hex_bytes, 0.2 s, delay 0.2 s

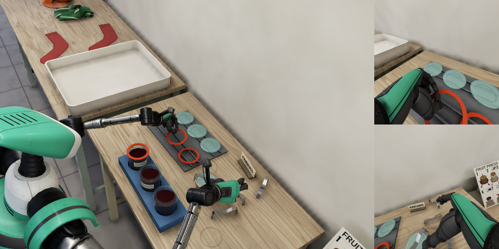R 190 992 788, 2 65 76, 100 0 -3, 96, tips 15 -12 123, 24 105 124, 7 107 125, -10 40 66, -21 39 60. L 10 1115 1178, 54 84 -6, -11 0 -99, 0, tips 18 -35 107, 19 -53 108, 7 -43 67, -10 -41 60, -22 -41 55. Base. Camera 1186, 3 68 74, 100 -5 0

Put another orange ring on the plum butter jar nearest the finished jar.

8008008008008008000008008008008008008008008008008008008008008008008FC9CE7017797ED8C0FE68017F37F38058117F58017F47ED8017F57EF8098007F0800800800
